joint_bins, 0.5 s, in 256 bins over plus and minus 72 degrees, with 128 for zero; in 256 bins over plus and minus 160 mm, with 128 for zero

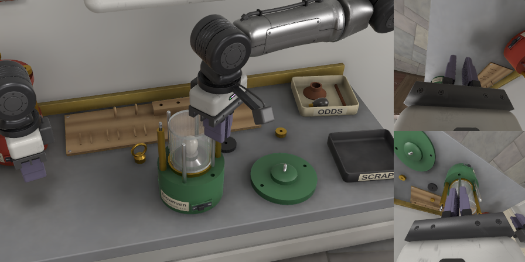R joints 27 23 -106 123 20 -94 67, 113 -38 193, 0 0 -100, -64 77 0, 6. L joints 11 62 -84 119 18 -60 0, 151 290 131, 1 0 -100, 98 21 1, 16. Torso joints 644. Base. Camera -558 140 786, 74 -16 -65, -21 -98 0

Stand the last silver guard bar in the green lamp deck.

127 128 128 124 127 131 127 10 128 128 128 128 128 128 128 45 128 128 128 128
